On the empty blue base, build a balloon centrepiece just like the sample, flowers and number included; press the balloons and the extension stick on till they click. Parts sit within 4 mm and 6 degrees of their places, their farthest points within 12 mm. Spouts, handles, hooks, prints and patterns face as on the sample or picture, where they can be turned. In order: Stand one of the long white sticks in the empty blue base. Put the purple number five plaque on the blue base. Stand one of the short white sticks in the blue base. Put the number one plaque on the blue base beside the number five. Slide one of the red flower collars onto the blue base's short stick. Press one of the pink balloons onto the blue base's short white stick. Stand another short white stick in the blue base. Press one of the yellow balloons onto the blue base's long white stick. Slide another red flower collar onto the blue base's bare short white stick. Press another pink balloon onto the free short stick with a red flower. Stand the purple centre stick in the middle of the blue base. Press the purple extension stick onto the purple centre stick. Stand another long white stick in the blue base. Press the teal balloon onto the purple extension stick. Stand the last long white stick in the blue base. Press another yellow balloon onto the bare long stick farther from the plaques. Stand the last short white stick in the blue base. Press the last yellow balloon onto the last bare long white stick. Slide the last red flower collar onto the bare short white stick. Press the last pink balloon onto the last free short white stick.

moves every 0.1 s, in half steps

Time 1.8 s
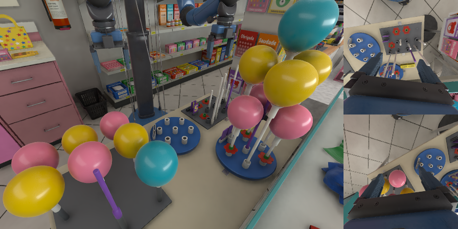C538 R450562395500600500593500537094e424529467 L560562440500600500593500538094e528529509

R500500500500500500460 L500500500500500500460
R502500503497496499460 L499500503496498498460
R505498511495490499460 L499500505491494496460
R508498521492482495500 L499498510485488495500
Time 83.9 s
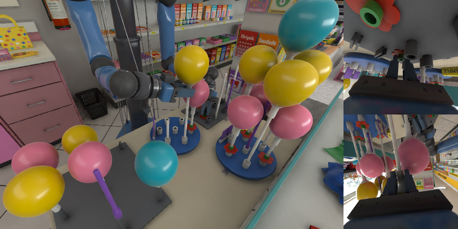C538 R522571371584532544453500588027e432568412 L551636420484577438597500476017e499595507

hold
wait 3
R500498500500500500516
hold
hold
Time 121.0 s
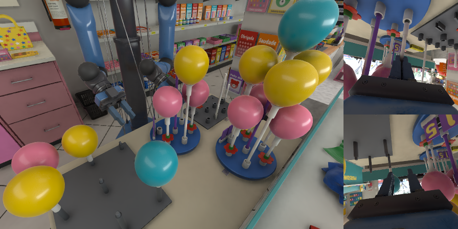C538 R467596360565557450562500579038e402594457 L521603402574555462546500589008e496594498

L502506499
L500508500
L500510500
L500516500
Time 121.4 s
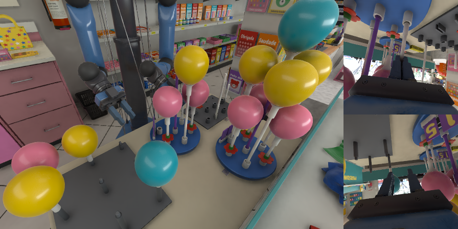C538 R467596360565557450562500579038e402594457 L521604401574555462545500589008e496594498

L500524500
L500532500
R500500500 L500538500
L502538499503500501500
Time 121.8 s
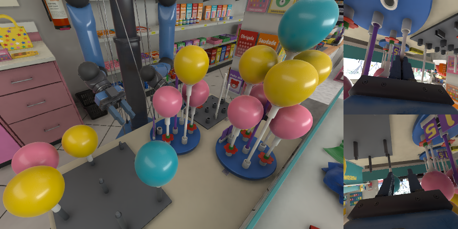C538 R466596360565557450562500579038e402594457 L521611402575554462545500589008e496595500

L502528499504500502500
L503518501
L503512501
L502506499501500502500
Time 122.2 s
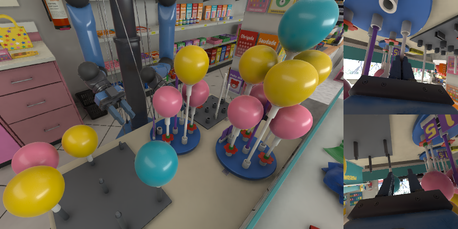C538 R466596360565557450562500579038e402594457 L521611401575554462545500589008e496595500

L500504500
hold
hold
hold
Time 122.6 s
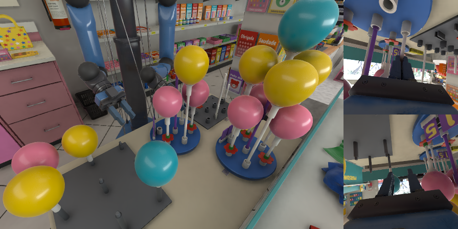C538 R467596360565557450562500579038e402594457 L521611401575554462545500589008e496595500

L500500500500500500500
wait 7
L500500500500500500522
hold
hold
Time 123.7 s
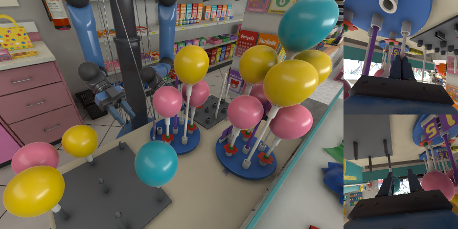C538 R467596360565557450562500579038e402594457 L521611401575554462545500589008e496595500

hold
hold
hold
hold
hold
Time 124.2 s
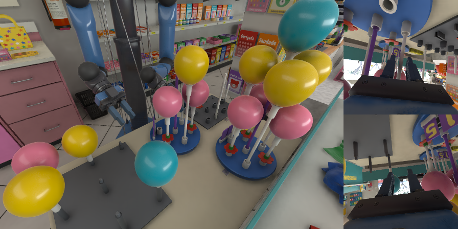C538 R467596360565557450562500579038e402594457 L521611401575554462545500589030e496595500

R511504484498506497500 L486496508501500502500
R523510465495512496500 L473492517
R534514449491518494500 L462486523500504500500
R541516437490524492500 L462484530501508502500
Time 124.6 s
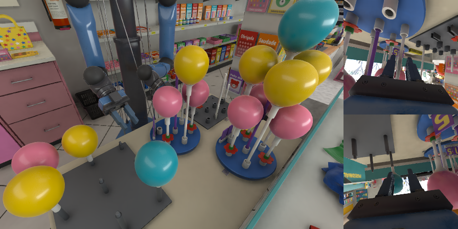C538 R471598352562553442568500573038e404594455 L516609405574555461546500589030e496595502

R547518427489528490500 L482484532502518503500
R550522420488530488500 L507488531502530503500
R552522419487532489500 L526492531502534503500
R551520422486532492500 L531492528502534503500
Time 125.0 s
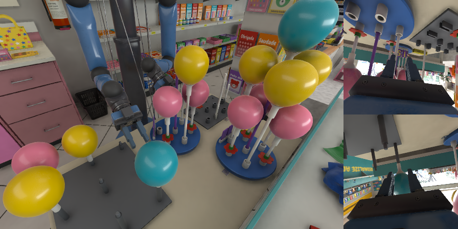C538 R482603335550543425583500556038e411591446 L516607412564557449563500578030e500595516

R548518429487528494500 L537494522503534505500
R540516438489524493500 L540494516505536504500
R529512452490518495500 L544492511504536502500
R521508466493512497500 L551492507504534502500
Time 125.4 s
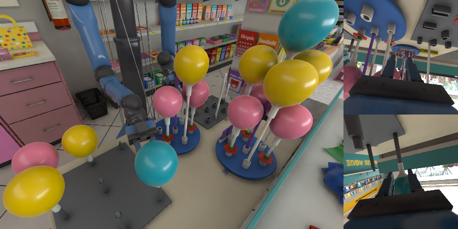C538 R491606321538534414592500540038e421586436 L525605415545561435582500557030e498592530

R510502482 L560490499504534502500
R501500495500502500500 L568490492504536502500
L569492493504536500500
L567496502503536501500
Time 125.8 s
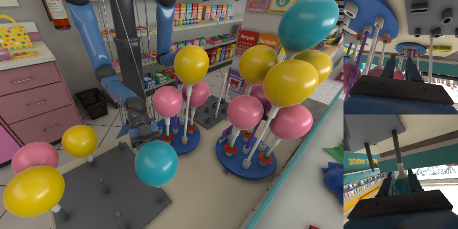C538 R493607319536533412593500538038e424585434 L539603415526564428594500534030e490593524

L563500515500536500500
L562502528497536499500
L556506538495534499500
L549510543495534499500
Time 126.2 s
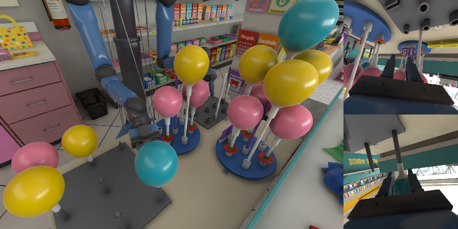C538 R493607319536533413593500538038e424585434 L553604421505562422600500507030e491595513

L546514533493534500500
L546514519491534501500
L544514503491532501500
L538512493493528500500
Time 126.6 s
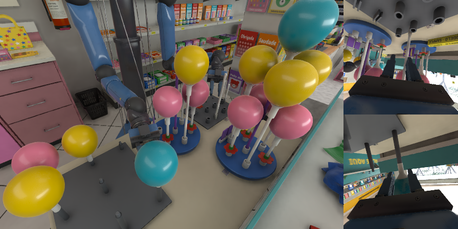C538 R493607319536533413593500538038e423585434 L563607425484557419598500481030e503595506

L529510490496522500500
L519506489497514502500
L509502492498506501500
hold
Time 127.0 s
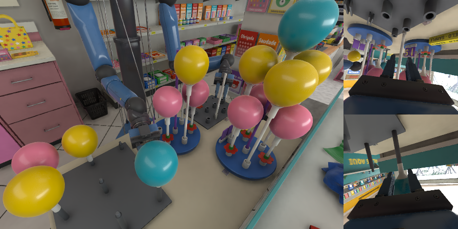C538 R493607319536533413593500538038e423585434 L568609423474554420595500469030e512594502

hold
hold
hold
R505504485
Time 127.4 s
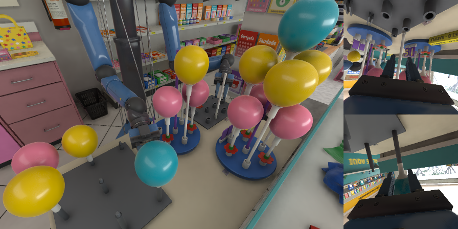C538 R493607319536533413593500538038e423585434 L568609423474554420595500469030e512594502

R512510469
R517514462
R517516459
R514512466
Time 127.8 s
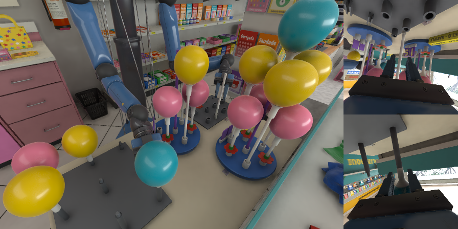C538 R497610310535533412593500538038e428579426 L568609423474554420595500470030e512594502

R509508476
R504504488
hold
hold
R500498500500500500462
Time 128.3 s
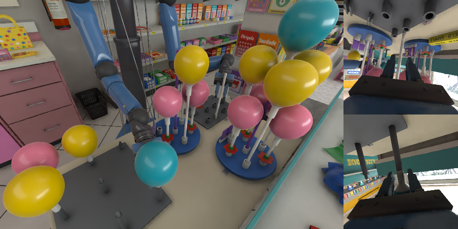C538 R497611308536533412593500538038e431576423 L568609423474554420595500470030e512594502

hold
hold
hold
hold
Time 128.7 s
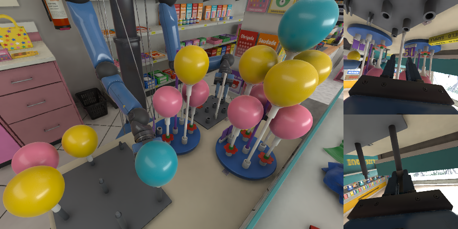C538 R497611308535533413593500538016e431576423 L568609423474554420595500470030e512594502

hold
hold
hold
R501482502
R499462503
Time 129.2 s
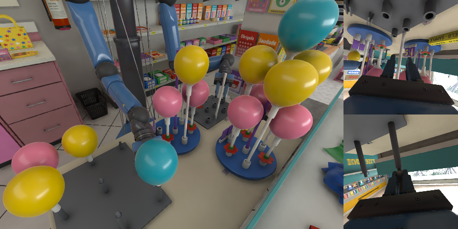C538 R498608308535533412593500538016e430577423 L568609423474554420595500470030e512594502

R491446512500498500500
R483434527500494500500
R474426542500490500500
R468422555499488498500
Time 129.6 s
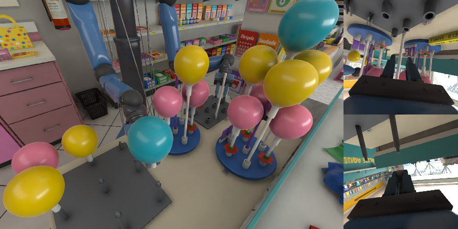C538 R493593315540533415590500543016e425582429 L568609423474554420595500469030e512594502

R467420562497486499500
R473420563498486501500
R482422567500490500500
R493424570500492500500
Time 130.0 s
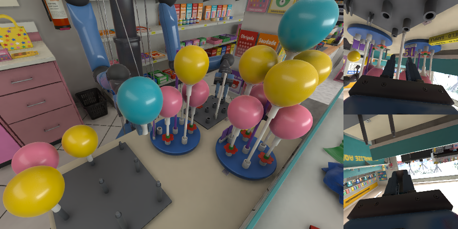C538 R488576330548532419586500551016e418588437 L568609423474554420595500469030e512594502

R506426571
R516426572500498500500
R521430574
R526430573
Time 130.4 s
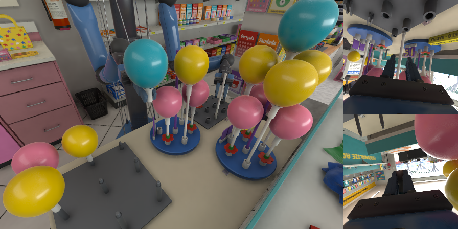C538 R491560346550532420585500553016e420589442 L568609423474554420595500470030e512594502

R528428572
R527426570
R526426569
R527428570499500498500
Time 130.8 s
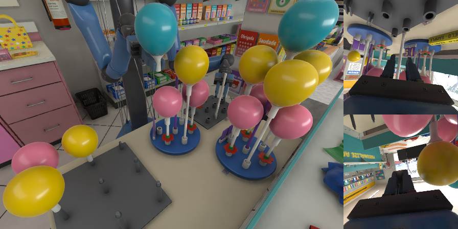C538 R497543363550532419585500553016e427586442 L568609423474554420595500470030e512594502

R533434574499498498500
R540444577
R544466572
R547488562501498502500
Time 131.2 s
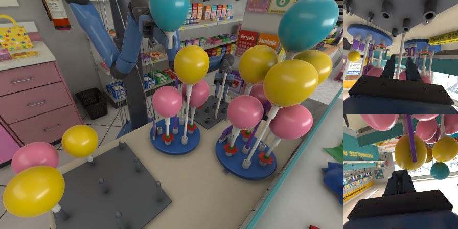C538 R506533379551532420584500554016e438583445 L568609423474554420595500470030e512594502

R541504545
R529508529
R514506515
hold
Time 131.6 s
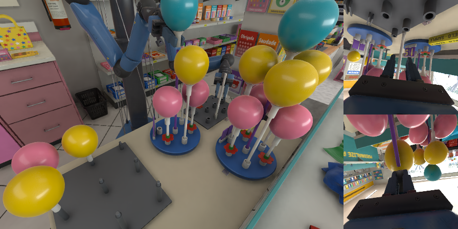C538 R511535385551532420584500554016e441582449 L568609423474554420595500470030e512594502

R500500500
R500500500
L499500498
R500506500 L495506489
R500510500 L492516479
